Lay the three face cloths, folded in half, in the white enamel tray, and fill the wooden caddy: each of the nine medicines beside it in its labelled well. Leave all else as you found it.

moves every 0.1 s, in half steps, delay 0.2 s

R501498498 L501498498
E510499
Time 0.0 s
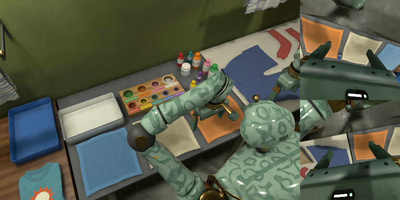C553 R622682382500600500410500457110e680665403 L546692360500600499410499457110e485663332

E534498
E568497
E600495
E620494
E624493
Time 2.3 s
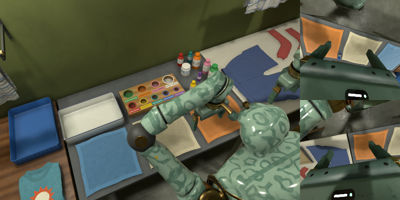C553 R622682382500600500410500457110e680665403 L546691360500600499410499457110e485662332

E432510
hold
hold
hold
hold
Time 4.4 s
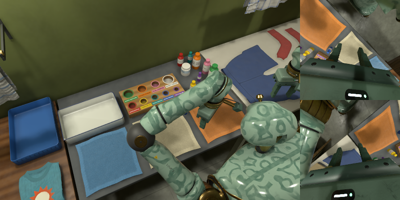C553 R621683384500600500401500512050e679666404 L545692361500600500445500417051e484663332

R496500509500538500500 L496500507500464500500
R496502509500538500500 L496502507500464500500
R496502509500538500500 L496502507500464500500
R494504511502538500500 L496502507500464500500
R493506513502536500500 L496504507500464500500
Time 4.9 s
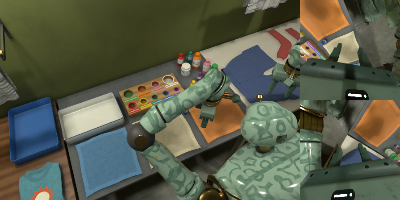C553 R620683386500600500411500546050e678667405 L544692363500600500477500403051e484664333

R493508513500536500500 L496506509500464500500
R493510513500538500500e500504502 L496508509500464500500
R493510513500538500500e497504504 L496510509500464500500
R496510511500536500500 L494510509500464500500
R495514513500536500500e499508506 L494510511502462500500
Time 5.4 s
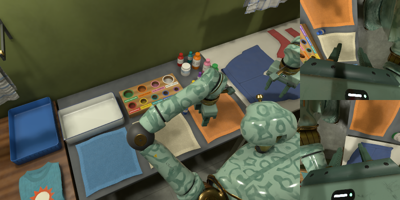C553 R618685390500600500433500575050e677669407 L543694366500600500511500401051e484666334

R493516515500538500500e499506504 L496512511502464500500
R493516515500538500500e496510507 L496512511500464500500
R493516515500536500500 L494514511500464500500
R493518515502536500500 L494516511500464500500
R491518514502538498500e501510506 L496516511500464500500
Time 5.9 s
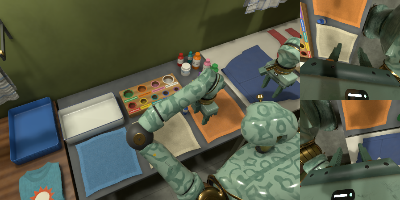C553 R616690395500600499464501593050e676672409 L541698370500600500545500411051e483669336

R491520514500538500500e499510506 L498516512500464500500
R491520516500538500500 L498516512500464500500
R491522516500536500500 L497516514500464500500
R489522514500536500500 L499518514500464500500
R489522514502538500500e496512507 L501520515500464500500
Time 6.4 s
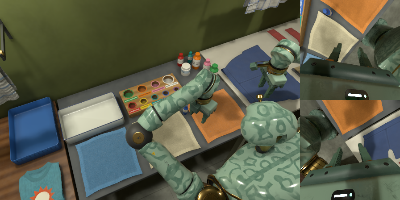C553 R613696399500600500499500600050e675676412 L540702373500600500573500432051e482673339

R489524514502538500500e495508505 L501520515500464500500
R489524514500538500500 L503520515500464500500
R487524514500536500500 L503520517502464500500e501526516
R487524512500536500500e493510507 L503520517502464500500
R487524512502538500500e497510505 L503520515500464500500
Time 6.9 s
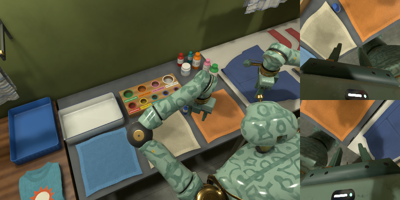C553 R610702404500600500534500594050e673680414 L540708378500600500592500461051e482678343

R487524512502538500500e492514509 L507520516500464500500
R487526512500536500500 L507522518500464500500
R485526511500536500500 L505520517500464500500
R485526511500538500500 L507520516500464500500
R488526510500538500500 L507520514500464500500
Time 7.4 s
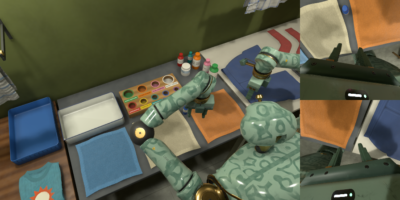C553 R606710407500600500565500576050e671684417 L541714383500600500600500495051e484684348

R487526512502538500500 L507522516502462500500
R486524509502536500500 L509520516502464498500
R486524507500536500500 L509520514500464498500
R488524508500538500500 L507520514500464500500
R488524508500538500500 L509520514500464500500
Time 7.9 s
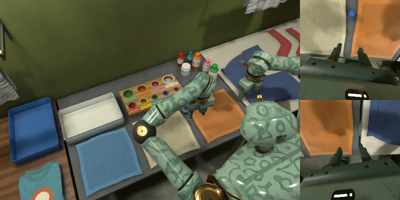C553 R602717410500600500588500548050e668690420 L544720388500600500595500531051e486690352

R489524506500538500500 L509520514500464500500
R488524508502536500500 L509520514500464500500
R489522506502536500500 L510518512500464500500
R489522504500538500500 L510518510500464500500
R489522504500538500500 L510518510500464500500
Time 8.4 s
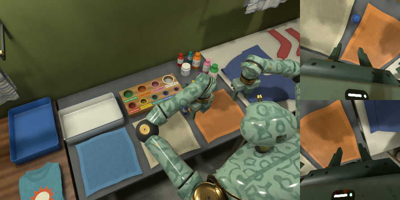C553 R598724413500600500599500513050e665695422 L546726392500600500579500561051e488695355

R489522502500536500500 L510518512500464500500
R489520502502536500500 L510516510500464500500e509510508
R491518502502538500500 L511514508502464500500
R492516500500538500500e496510501 L509514508502464500500
R494516499500536500500 L509514506500464500500
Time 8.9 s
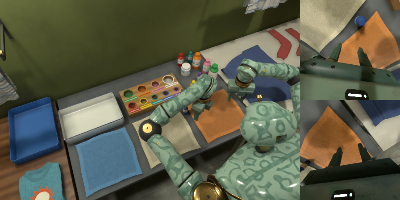C553 R595730414500600500597500477050e662701423 L549731395500600500553500585051e491699358

R494516499500536500500 L509512504500464500500e507504506
R494516499500538500500 L509512504500464500500
R495514497500538500500e498506502 L509510504500464500500
R497510495502536500500 L509508504500464500500e507508506
R496508497502536500500 L508508502500464500500e505500503
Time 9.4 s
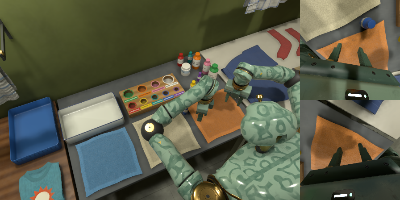C553 R594735414500600500583500444050e661704424 L551735397500600500521500598051e493702360

R496508497500538500500 L508508502500464500500e504504503
R496508497500538500500 L506508501500464500500
R498506498500536500500e500500500 L504506501500464500500
R499504496500534500500 L504502501500466500500e500498500
R501502496500532500500 L504500499500470498500
